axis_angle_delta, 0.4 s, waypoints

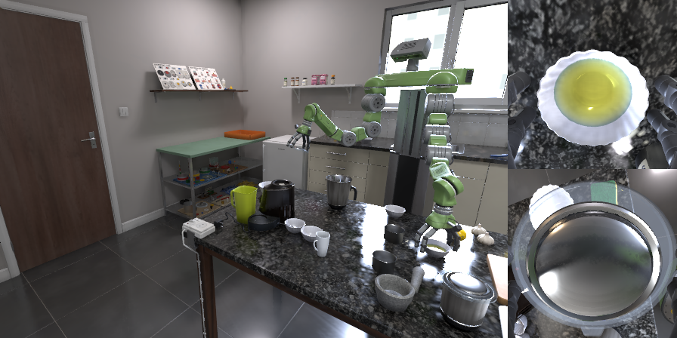R 544 -369 292, 32 -12 -94, -94 -18 -30, 126, tips 18 -77 145, 18 80 143, -18 80 143, -18 -78 144. L 520 507 37, 0 0 -100, 89 -45 0, 112, tips 18 64 147, 18 -64 146, -18 -64 146, -18 64 146. Base. Camera 1585 983 628, -45 -85 -27, -88 47 -1

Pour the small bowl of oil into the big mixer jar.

right position: 0.0 0.0 0.0; rotation: -0.26 -0.97 -0.02 0.5; thumb: -0.1 3.5 0.6; index: 0.1 -4.1 0.9; middle: 0.1 -4.3 0.9; ring: 0.1 3.0 0.8
left position: 0.0 0.0 -0.4; rotation: 0.94 -0.23 0.25 0.4; gripper: 10.7; thumb: 0.0 -0.5 0.0; index: 0.0 0.3 0.0; middle: 0.0 0.3 0.0; ring: 0.0 -0.3 0.0
base: 0.0 0.0 0.0
